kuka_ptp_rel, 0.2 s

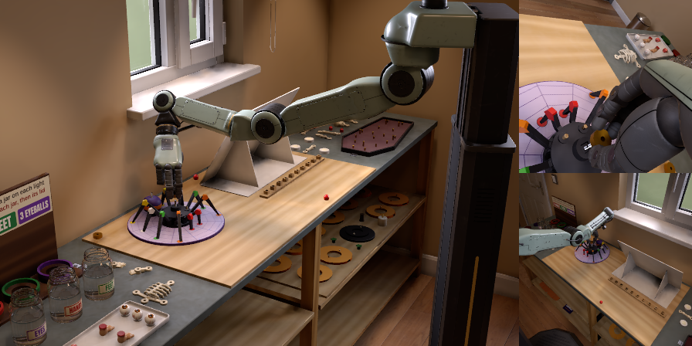R joints 19 60 39 35 -114 -108, 715 -116 115, -1 0 -100, -15 99 0, 17, tips 19 37 148, 31 72 150, 8 75 149, -13 51 67. Torso joints 548. Base. Camera 281 1857 979, 9 -92 -37, -100 -10 1

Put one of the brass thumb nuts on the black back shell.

PTP_REL {A1 0.25, A2 -0.01, A3 -0.97, A4 0.35, A5 0.52, A6 -0.68}
GRIP(2.6)
